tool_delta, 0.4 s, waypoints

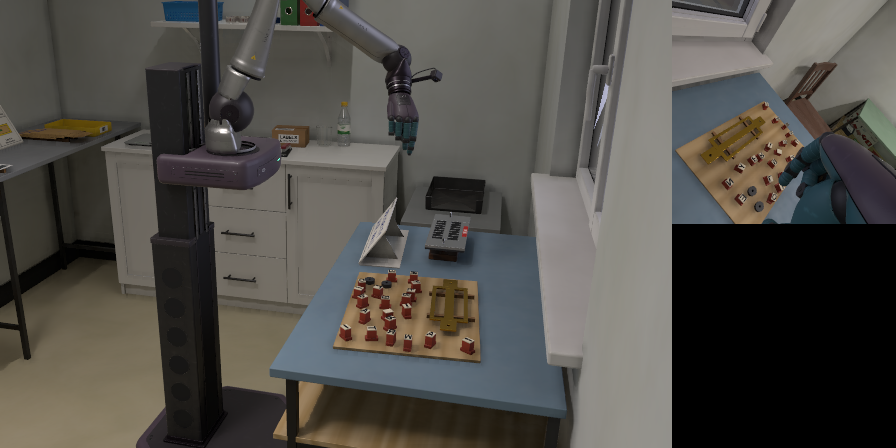R 187 411 1719, 0 100 1, 11 1 -99, 23, tips 15 19 124, 15 70 125, 6 43 74, -10 40 66, -21 39 59. Base. Camera 750, 0 34 94, 100 -1 0

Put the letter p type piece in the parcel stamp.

R497573566500500575495t500503501i499501501m500500500r500500499l500500500 B500500500
